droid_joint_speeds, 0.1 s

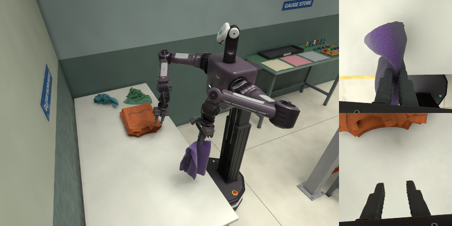R joints 94 38 -111 111 -67 -18 71, 472 -134 969, 26 -1 -96, -96 0 -26, 32. L joints 158 76 -141 138 -83 11 -35, 366 297 1135, 21 -1 -98, -4 -100 0, 9. Torso joints 826. Base. Camera 760 998 1921, -25 -76 -60, -94 33 -3

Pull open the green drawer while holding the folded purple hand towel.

[0.00, -0.01, 0.00, 0.01, -0.01, 0.00, 0.02, 0.71, 0.00, 0.01, 0.01, 0.02, -0.01, 0.00, 0.06, 0.94, 0.000, 0.073, -0.078, -0.34]
